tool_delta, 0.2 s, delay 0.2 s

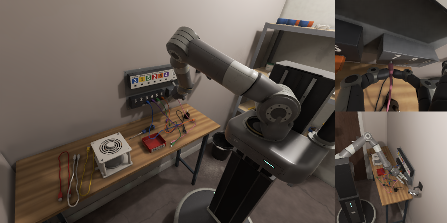R 95 583 1108, -17 66 73, 79 -35 50, 5, tips 0 -16 156, 30 126 156, 0 13 159, -30 126 156. Base. Camera 1562, 4 55 84, 100 -7 0

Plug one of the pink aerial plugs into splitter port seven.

R509499509501487497495t500518489i500500500m500472480r500500500 B500500500
